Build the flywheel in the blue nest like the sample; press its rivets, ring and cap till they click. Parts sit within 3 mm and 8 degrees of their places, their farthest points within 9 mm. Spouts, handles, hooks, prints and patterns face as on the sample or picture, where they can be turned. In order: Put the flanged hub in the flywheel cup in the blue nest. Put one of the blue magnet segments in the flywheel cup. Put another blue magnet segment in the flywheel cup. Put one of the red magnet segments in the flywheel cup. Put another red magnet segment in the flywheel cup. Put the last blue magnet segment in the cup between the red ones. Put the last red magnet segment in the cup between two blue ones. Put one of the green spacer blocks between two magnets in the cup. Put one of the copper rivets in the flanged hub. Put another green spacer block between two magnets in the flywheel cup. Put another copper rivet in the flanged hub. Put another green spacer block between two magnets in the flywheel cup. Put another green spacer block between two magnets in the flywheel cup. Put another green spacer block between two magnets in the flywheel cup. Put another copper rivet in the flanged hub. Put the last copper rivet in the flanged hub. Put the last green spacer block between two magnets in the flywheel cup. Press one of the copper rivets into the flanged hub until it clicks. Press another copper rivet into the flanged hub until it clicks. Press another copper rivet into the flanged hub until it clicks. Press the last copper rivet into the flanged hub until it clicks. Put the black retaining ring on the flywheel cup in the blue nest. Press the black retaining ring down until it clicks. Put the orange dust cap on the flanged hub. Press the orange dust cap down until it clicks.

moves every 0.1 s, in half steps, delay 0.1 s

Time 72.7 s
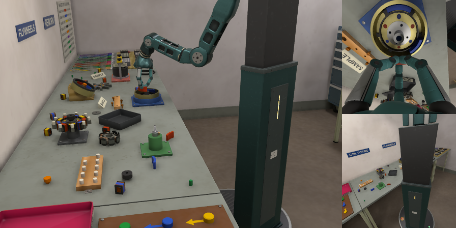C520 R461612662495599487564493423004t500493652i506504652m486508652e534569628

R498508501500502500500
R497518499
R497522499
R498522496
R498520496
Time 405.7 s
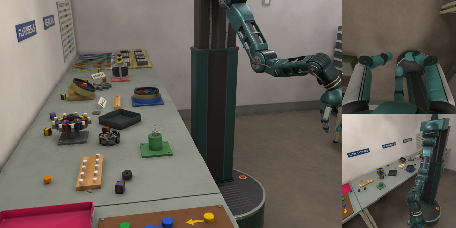C520 R645620529500600500406500534034t500475652i522513652m478513653e597570594

R497500499 B528499442
B532499436
B535498430
B538497424
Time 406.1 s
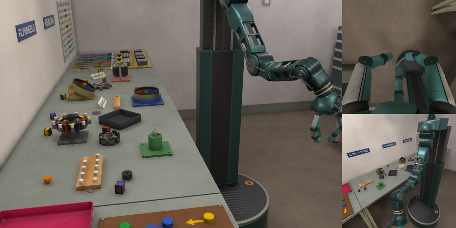C520 R627620507500600500412500547034t500475652i522513652m478513653e589570579

B540497419
R497500499 B542496418
B544496415
B546496411
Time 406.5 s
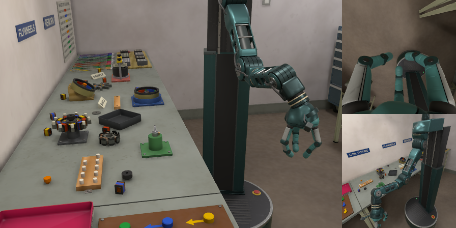C520 R593620480500600500424500565034t500475652i522513652m478513653e574570559

B547495411
R497500499 B548495409
B549495410
B549495412
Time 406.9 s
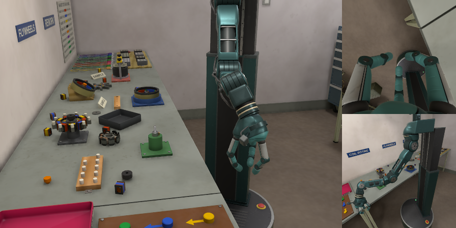C520 R549620459500600500443500582034t500475652i522513652m478513653e551570541

B548495412
B547495414
B546495416
B546495419
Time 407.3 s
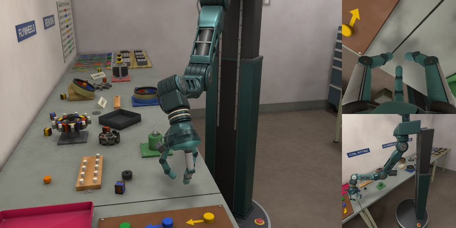C520 R501620450500600500466500594034t500475652i522513652m478513653e523570529

B544496424
B541496428
R503498501 B539496431
R503498501 B536497435
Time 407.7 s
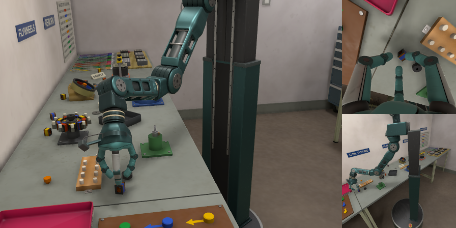C520 R456620452500600500489500599034t500475652i522513652m478513653e496570524

B534497442
B530497446
B527497452
B523498460
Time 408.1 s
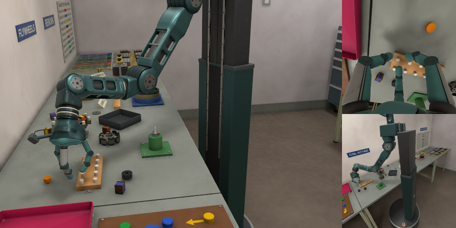C520 R424620461500600500506500600034t500475652i522513652m478513653e474570525

R503498501 B520498468
B516498474
R504498498 B512498480
B508499487
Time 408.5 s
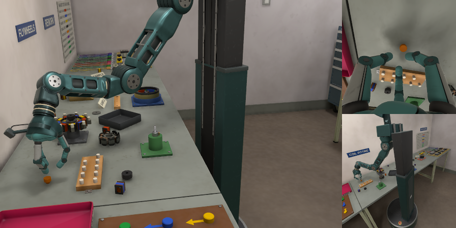C520 R406620468500600500516500599034t500475652i522513652m478513653e461570527

R504500498 B504499493
hold
hold
hold
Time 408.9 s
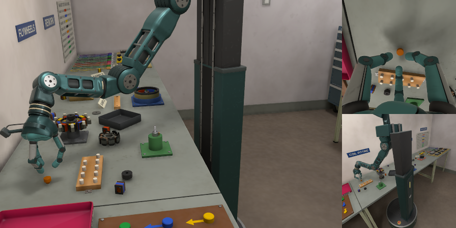C520 R404620468500600500517500599034t500475652i522513652m478513653e458570527

hold
hold
hold
hold
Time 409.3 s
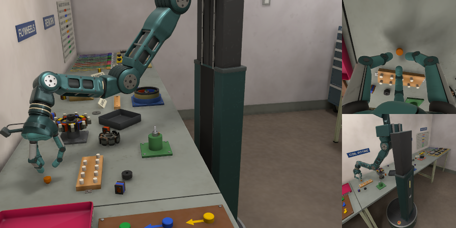C520 R403620469500600500518500598034t500475652i522513652m478513653e458570527

hold
R498506501 B500500500
R496512502500498500500
R496510502
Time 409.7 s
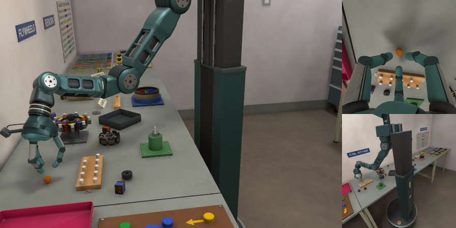C520 R403621469500600500518500598034t500475652i522513652m478513653e458570527

hold
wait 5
R502500499
hold
R502500499
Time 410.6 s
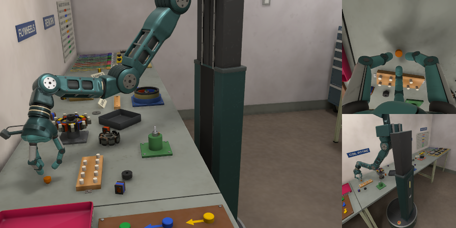C520 R403622469500600500517500599034t500475652i522513652m478513653e458570527

hold
hold
R499520498
R499538498
R500542500
